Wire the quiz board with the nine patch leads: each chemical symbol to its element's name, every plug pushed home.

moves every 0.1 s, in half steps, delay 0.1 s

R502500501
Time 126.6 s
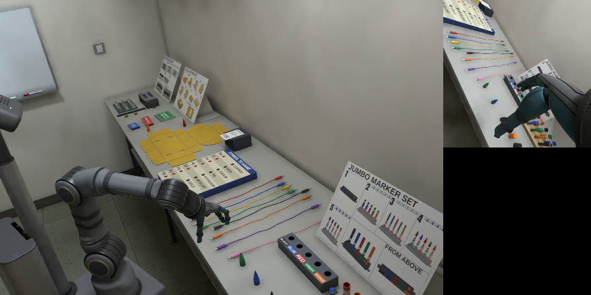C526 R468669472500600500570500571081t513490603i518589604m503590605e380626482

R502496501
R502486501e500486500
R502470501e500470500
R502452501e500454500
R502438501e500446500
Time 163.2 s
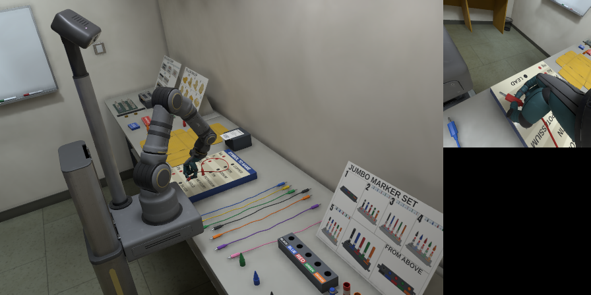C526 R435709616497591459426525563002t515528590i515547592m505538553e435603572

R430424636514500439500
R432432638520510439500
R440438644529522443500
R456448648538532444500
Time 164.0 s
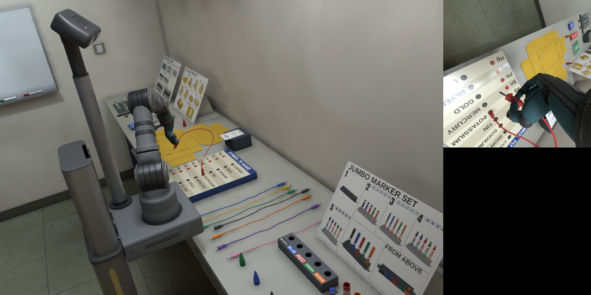C526 R422689661549583472466548581002t515528590i515547592m505538553e411607582

R627500598552558450500
R643504583552554450500
R650516573551546454500e465596559
R644534564546538456500
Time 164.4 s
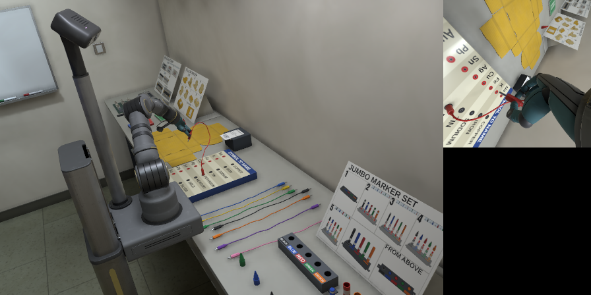C526 R439689678562574475506528596002t515528590i515547592m505538553e404618591

R618564549535526460500
R585594534522514466500
R553610517512506475500
R530614506505500483500
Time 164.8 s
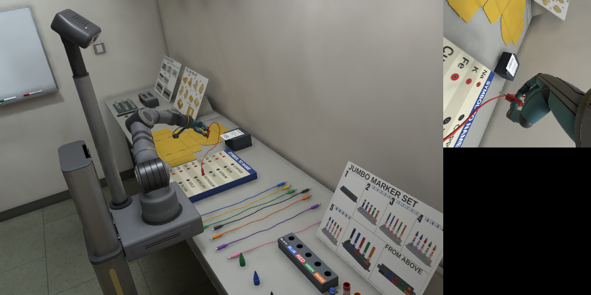C526 R458696687573564477526504596002t515528590i515547592m505538553e401635600

R518606499
R510592496
R506574496
R504556495
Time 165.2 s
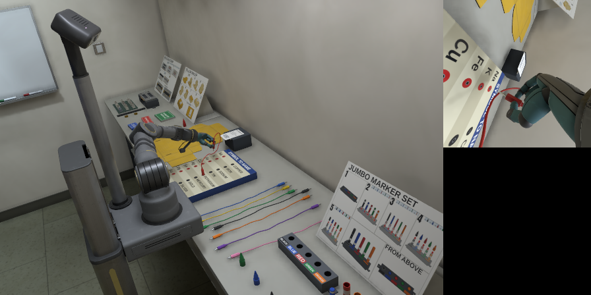C526 R462713688578559479526500596002t515528590i515547592m505538553e400650604

R503536497
R503518497500500500500
hold
hold
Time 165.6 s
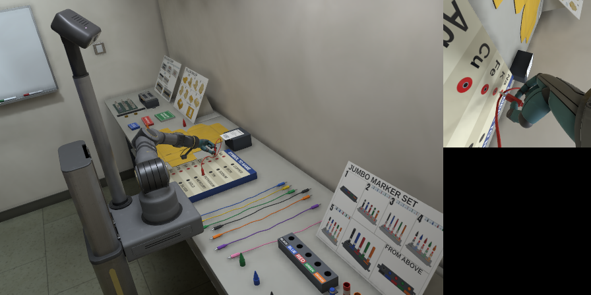C526 R462720688578559479526500596002t515528590i515547592m505538553e401655605

hold
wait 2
R505504498
R510508497
R513512499
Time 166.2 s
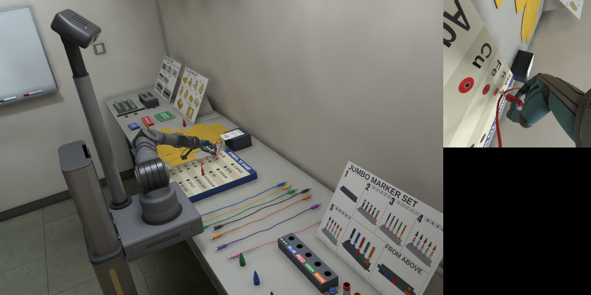C526 R462720688578559479526500596002t515528590i515547592m505538553e401655605

R513512501
R510510502
R508508501
R506508500
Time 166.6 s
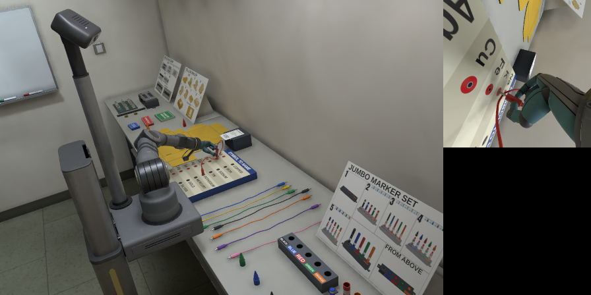C526 R464722688578559479526500596002t515528590i515547592m505538553e402657605

R504508500
hold
hold
hold
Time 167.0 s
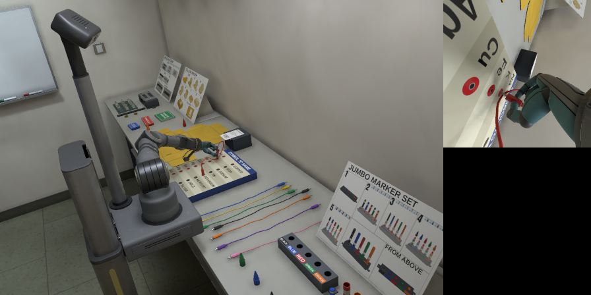C526 R464723688578559479526500596002t515528590i515547592m505538553e403658605

R494500500501500503500t503516492i504485490
R487502499501500507500t503516491i504484489
R487508499503500510500
R492516499504500512500t503517491
R495520496
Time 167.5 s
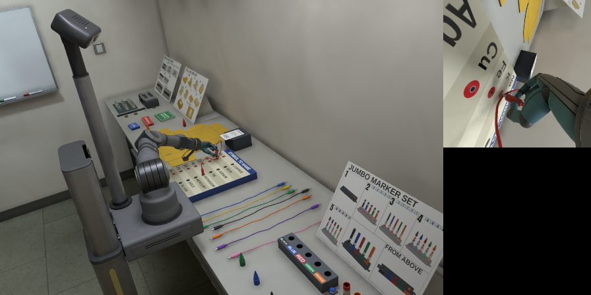C526 R463724689577561479526500596002t515528590i515547592m505538553e403657605

R498522495
R500518496499490502500
R500516496499480502500
R500516496499472502500
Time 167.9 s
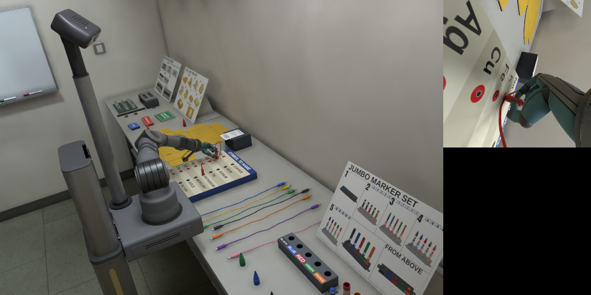C526 R462726689575564481525499597002t514528590i515548592m505538553e403657605

R500516494499470502500
R500518494497468501500
R500516494497468501500
R500518494497468501500
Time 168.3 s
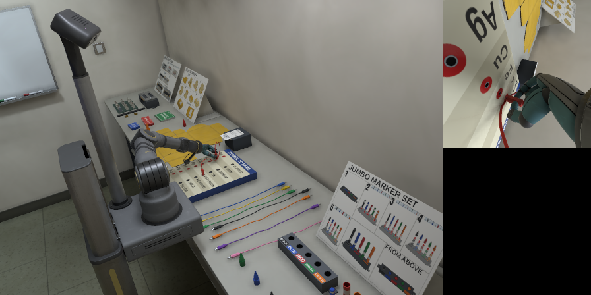C526 R462726689577564492510499599002t514528590i515548592m505538553e399655604

R502518494499470502500
R502518494499478502500
hold
hold
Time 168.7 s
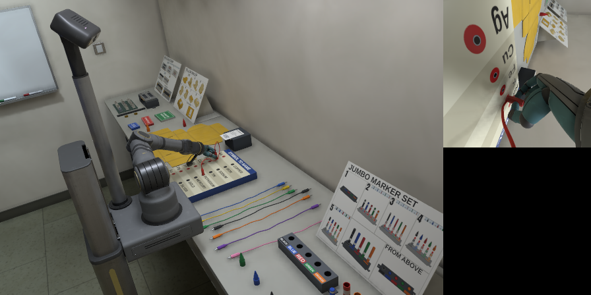C526 R462727689576564505494499600002t513529589i515548592m505538553e394656603

R502514494498498499500
hold
hold
R504508495t503512494i503486492
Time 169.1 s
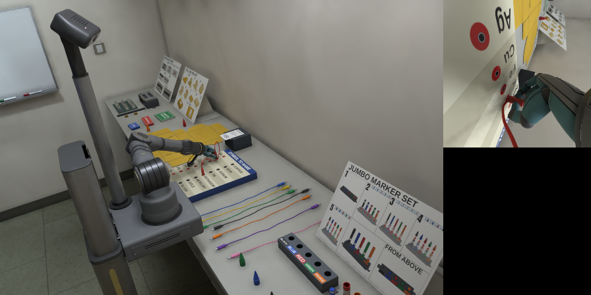C526 R462727689576564507492499600002t512529589i515548592m505538553e394657602

R504500495t501504498i501495497
Rt500499500i500501500
R501496496t500498500
R497484497t500498500i500502500
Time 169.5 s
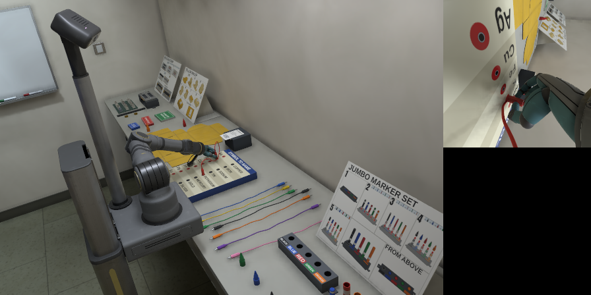C526 R462727689576564506492500600004t512528589i515550592m505538553e394656602

R491466496t500497501i500502500
R476446495t500494501i499507499m500500501
R461426495t501495501i499508499m500499504
R450406495i499505499m500498506
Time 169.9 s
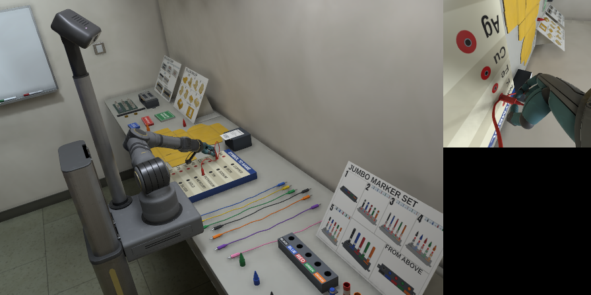C526 R460722689576564506492500600010t512523590i515554592m505538554e392652602

R447388494t502499500m500499506
R457380494504504506500t501500500m500500505
R474378494511510511500
R497384492520520521500m500500502
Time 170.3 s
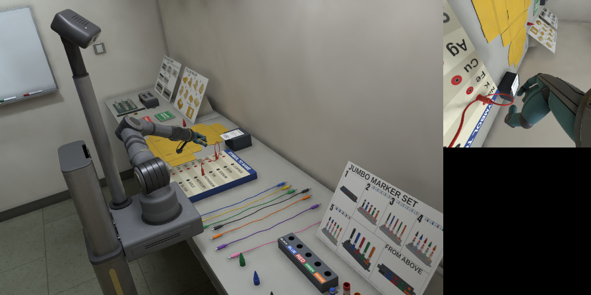C526 R452707688576564506492499600013t514521590i514558591m505537560e390638597

R516392483529530529500
R545408464537546541500m500500501
R568426443541560549500
R593452425543572554500
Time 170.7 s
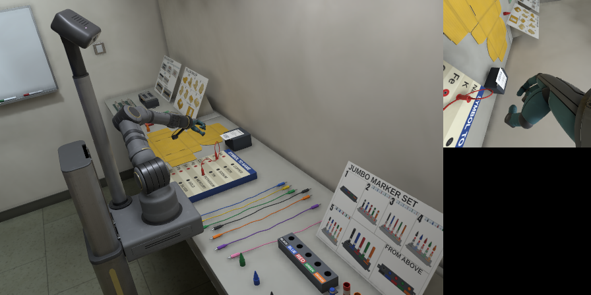C526 R454688685565576505512483598013t514521590i514558591m505537562e393625592

R604472412545582555500
R610488408545588555500
R606494407548590552500
R606496409550592548500
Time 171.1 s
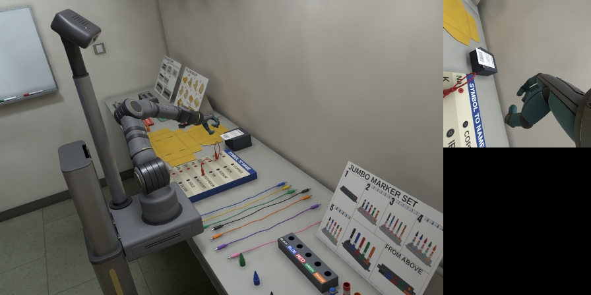C526 R469684672541591503558471576013t514521590i514558591m505537562e397617588

R602498407551594544500
R601500409553594541500
R599506408552596536500
R599514408553598530500
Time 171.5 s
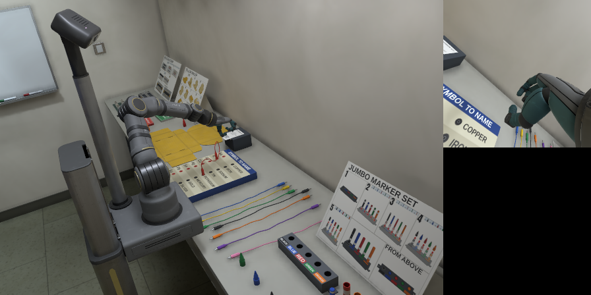C526 R482684659524596512590474535013t514521590i514558591m505537562e401615588

R600524406550602525500
R600540406549604517500
R598556406545604512500
R597576408541604506500
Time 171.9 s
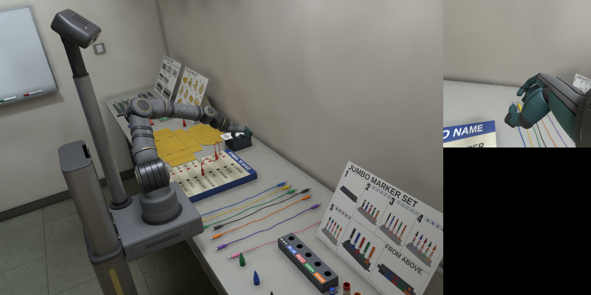C526 R500689644521593529594488469013t514521590i514558591m505537562e405619592

R594594411535600499500
R584608419528590494500
R571616429521576491500
R555616444514560491500
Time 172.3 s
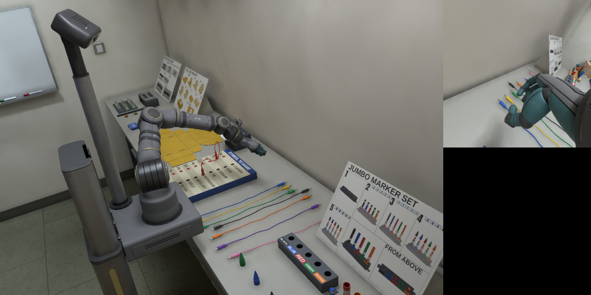C526 R514703631538587531565498424013t514521590i514558591m505537562e411633601

R541610458509546493500
R526600472504530495500
R518586481501518496500
R511572489
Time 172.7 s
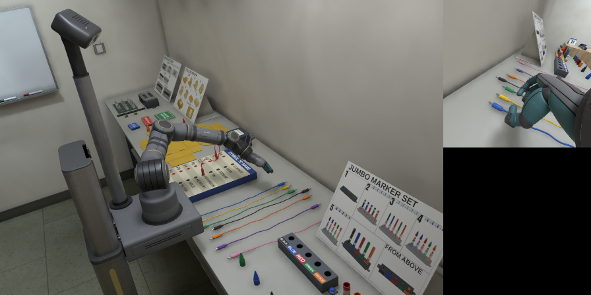C526 R521720624548584524545500411013t514521590i514558591m505537562e419649606

R507556494
R503536497500502500500
hold
R501506498
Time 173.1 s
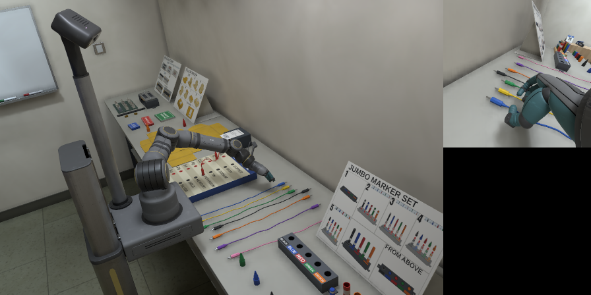C526 R522729623549584523542500409013t514521590i514558591m505537562e421657606

hold
hold
R514508501
R527516507
R540528512
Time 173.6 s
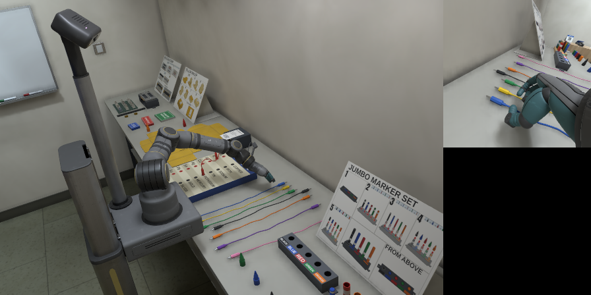C526 R523729623549584523542500409013t514521590i514558591m505537562e422657606

R546538514
R542542513
R533544509
R522538504
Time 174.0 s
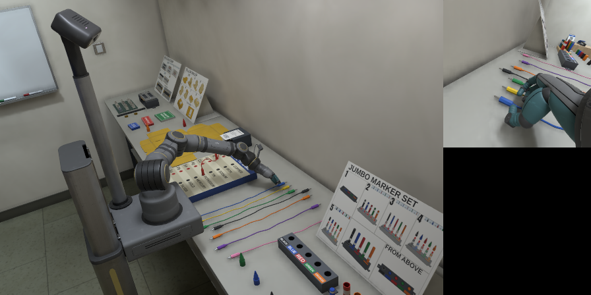C526 R529735625549584522542499409013t514521590i514558591m505537562e430663605

R513530501
R506520500
R503510499
hold
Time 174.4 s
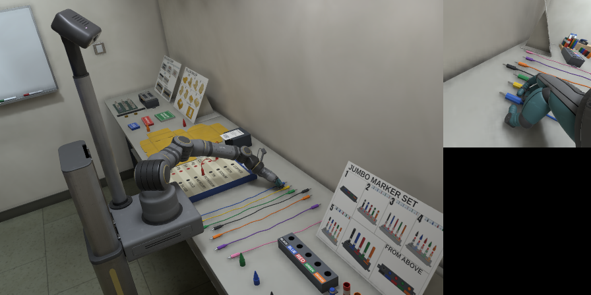C526 R532740626549584522542500409013t514521590i514558591m505537562e434668604

hold
hold
Rt500501500i500499500
Rt501505500i501495500
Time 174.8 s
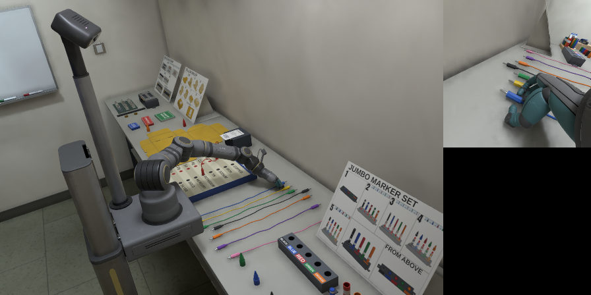C526 R532741626549584523542500409013t514521590i514558591m505537562e434668603

hold
Ri501495500
Ri500495500
Rt500501500i500495500
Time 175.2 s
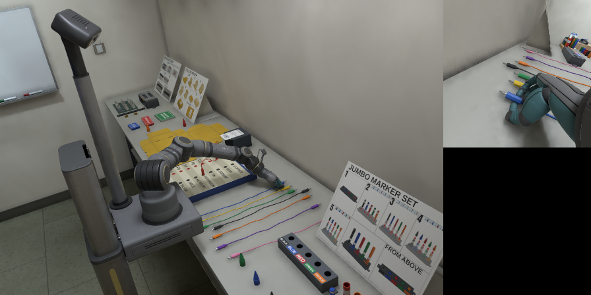C526 R532741626549584523542500409007t515526590i515553591m505537562e434668603

Rt500501500i500497500
Rt500502500i500501500
Rt500501499i500498499
Rt500504498i501494497m500500498
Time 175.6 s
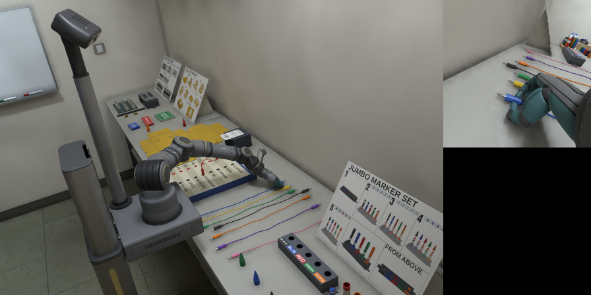C526 R532741626549584523542500409004t515527591i515550592m505537562e434668603

Rt501507496i502490495m500500497
hold
Rt501508496i502492496m500500497
hold
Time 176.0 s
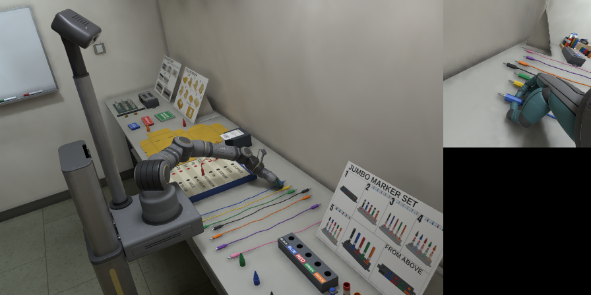C526 R532741626549584523542500409002t515527590i516548591m505537560e434668603

Rm500500497
Rt501506498i500494498
Rt500503499i499497500m500500497
Rt500504498i499496499
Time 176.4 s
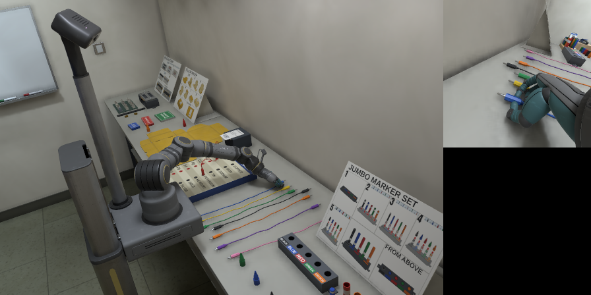C526 R532741626549584523542500409002t515528590i517548591m505537556e434668603

R501488498t501506497i501494497m500500498
R501472498m500501498
R501450498499500502500t501508497i501492496
R502430501499496504500
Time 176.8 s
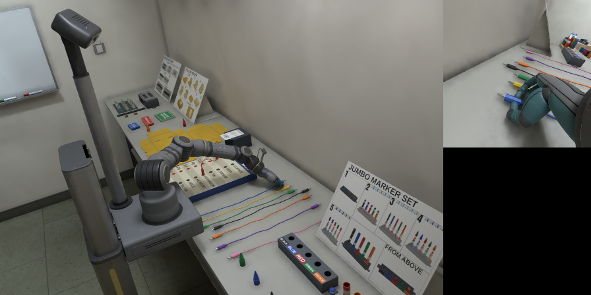C526 R532739626549584523542500409003t515527590i516548592m505537554e434667604

R503412499494484510500
R504400500490470520500
R504390500483454527500t501509496i502492496
R502380501473440535500t501511495i502490495
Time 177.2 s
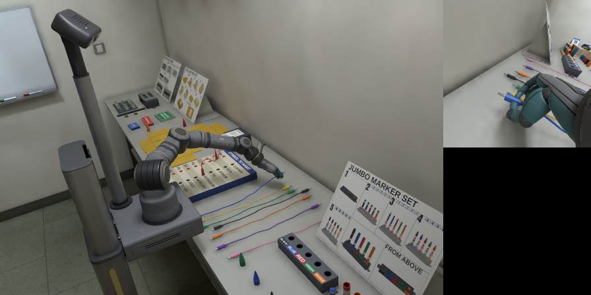C526 R532727626544587524548500412003t515528590i515548592m505538553e432657605

R488380514463428539500t501512494i502489494
R470386531456418540500t502513493i502487492
R449404553448412539500t502514493
R433426566441408534500t501511494i501490494m500500499
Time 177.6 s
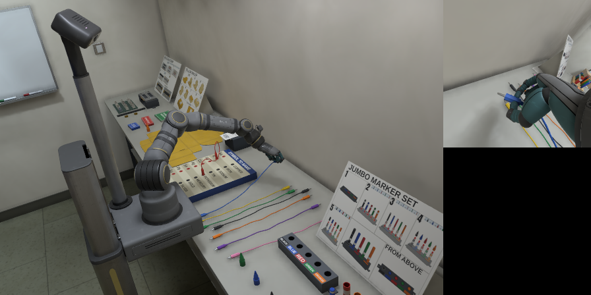C526 R529709628517597519576499435002t515528590i517547592m505538553e434638601

R420448576436406526500t501507497i501494497
R415466578432406518500
R409480582432406509500
R405490581431408500500
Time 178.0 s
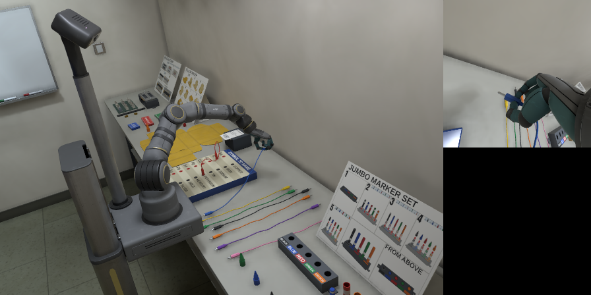C526 R517700639499599489598499481003t516528590i516547592m506538552e433631599

R400498583432408492500
R397502584436408483500
R393508584439410475500
R389512585444412469500
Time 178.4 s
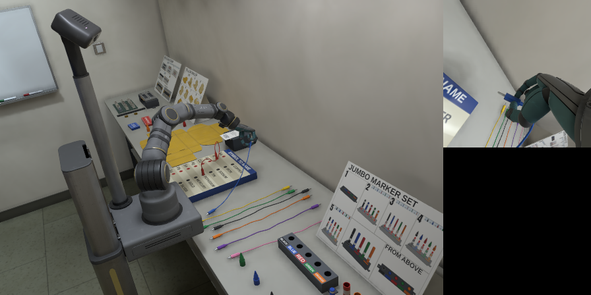C526 R503698651516588456595499532003t516528591i516547592m506538552e425634601

R393522580452422468500
R400532572461432467500
R425550552472446474500
R453570531482460480500
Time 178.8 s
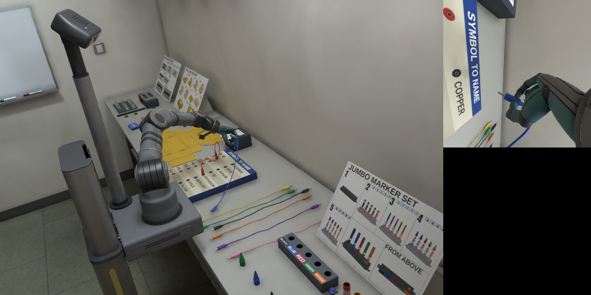C526 R487701664551568448572500570003t516528591i516547592m506538552e411639603

R480580513490476487500
R494582504
R500572500
R501558498
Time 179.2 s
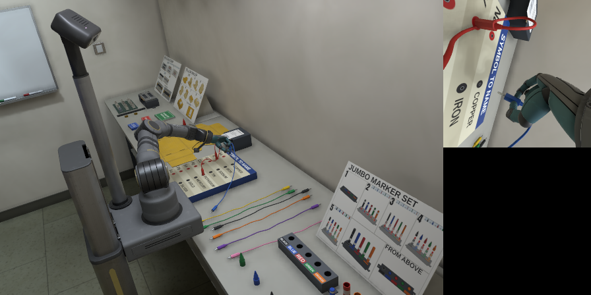C526 R482712668566559453559500581003t516528591i516548592m506538552e405648605

R501538498
hold
hold
hold
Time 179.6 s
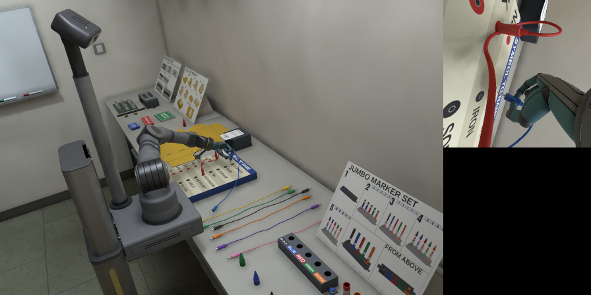C526 R481719668566559453558500581003t516528591i516548592m506538552e406653605

hold
hold
hold
R503504499
R504508500
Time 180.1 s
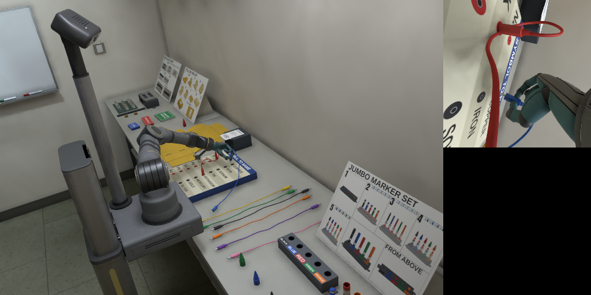C526 R481720668566559453558500581003t516528591i516548592m506538552e406653605

R506512500
R509512499
R511510500
R511510500
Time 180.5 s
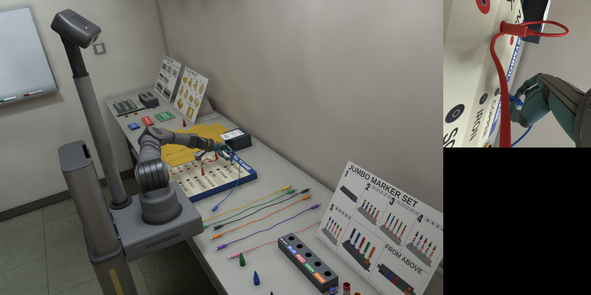C526 R482721668566559453558500581003t516528591i516548592m506538552e407654606

R507508499
R503508499
Rt501508496i501492496
Rt501510495i501491495
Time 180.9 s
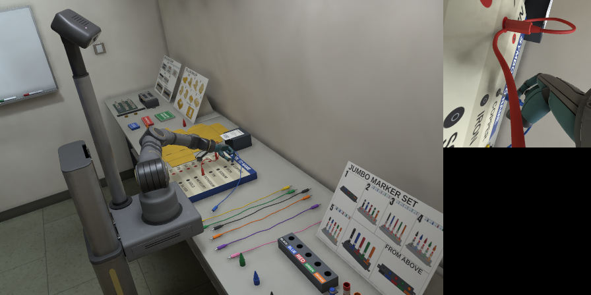C526 R483722668566559453558500581003t515528590i516548592m506538552e408656606

Rt502511495i501489494
Rt502513494i501488493
Rt503514493i502487492
Rt503515492i501485490
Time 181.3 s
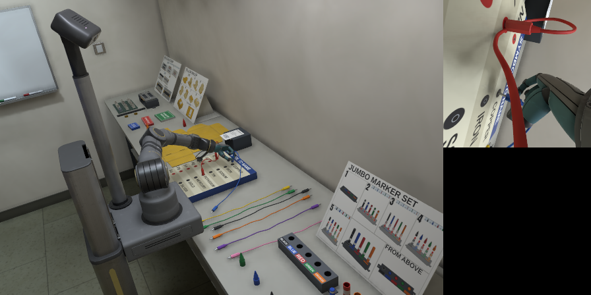C526 R483722669566559453558500581002t514528590i518548592m506538552e408656606

R499504497
Ri503486491
hold
R500506500
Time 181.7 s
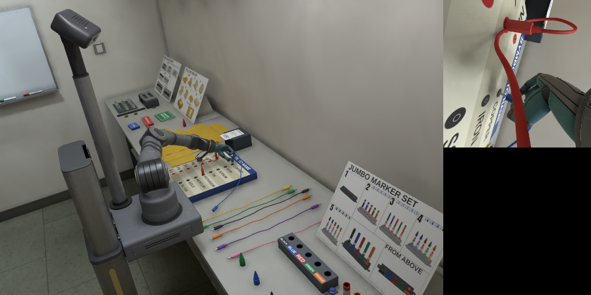C526 R483723668566559453558500581002t514528590i515547591m506538552e408656606

R498508499
R499510497
hold
hold
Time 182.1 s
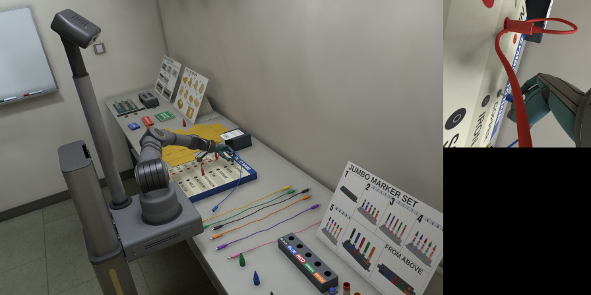C526 R483723669566559453558500581002t513528590i516547591m506538552e408656606

hold
R498498499
R498488499
R498482499
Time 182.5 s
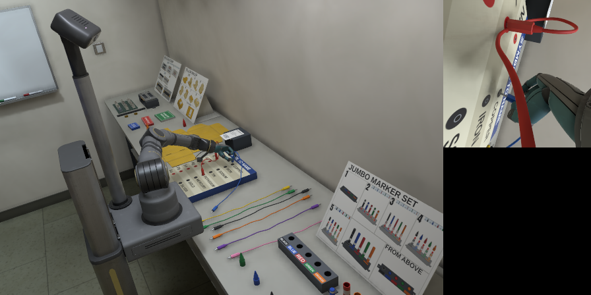C526 R483723668566559453558500581002t513528590i516547591m506538552e408656606

R499480497
R499482497t503511494i502490494
R499486497t502507497i501494497
hold
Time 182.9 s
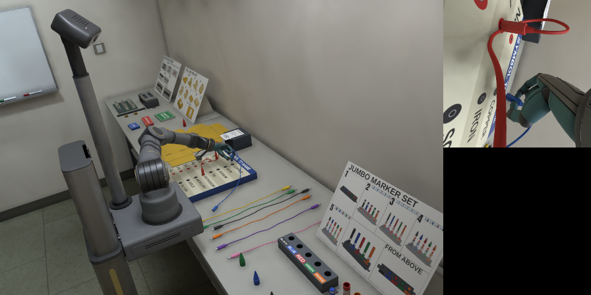C526 R483720668566559453558500581002t515528590i516547591m506538552e407654606

hold
hold
hold
hold
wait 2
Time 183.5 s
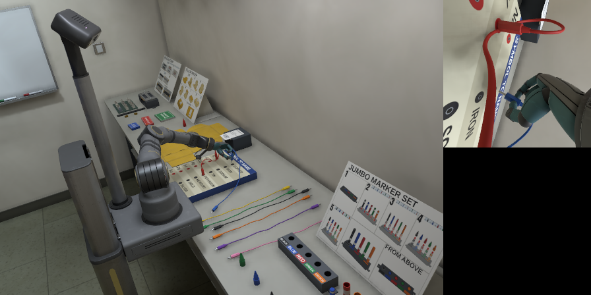C526 R482719668566559453558500581002t516528591i516548592m506538552e407653606

R503506497
R504510495
R506514496
R510512497
R510510497
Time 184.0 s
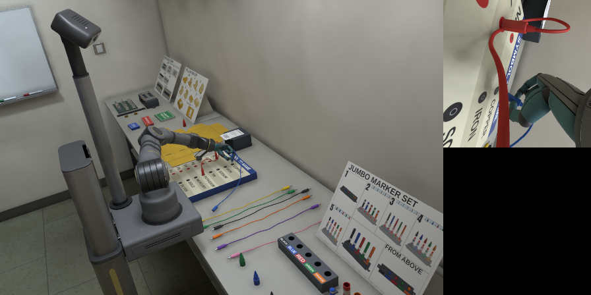C526 R483721668566559453558500581002t516528591i516548592m506538552e407654606

R510510497
R505510498
R503508499
hold
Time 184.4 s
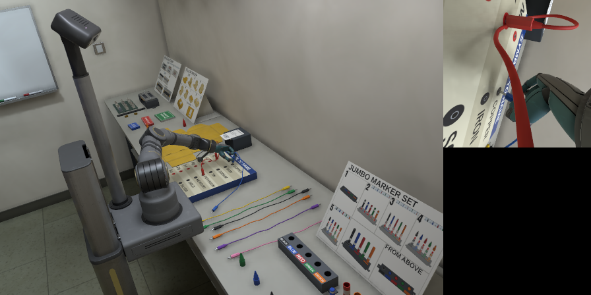C526 R484723668566559453558500581002t516528590i516548592m506538552e408655606

hold
Rt501508496i501492496
Rt501509496
Ri501491495
